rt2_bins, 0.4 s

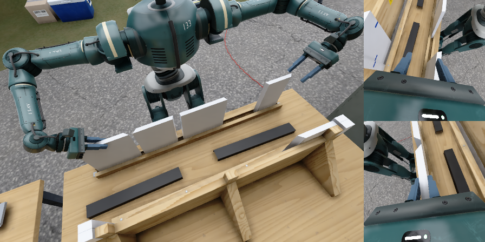R 292 -391 222, 0 76 -65, 100 0 -1, 19. L 355 447 308, 1 -71 -70, -100 0 -1, 62. Base. Camera 716 -162 803, -56 14 -82, 36 93 -8

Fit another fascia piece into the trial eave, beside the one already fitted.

0 135 130 159 128 128 128 254 128 128 128 128 128 128 111 128 128 128
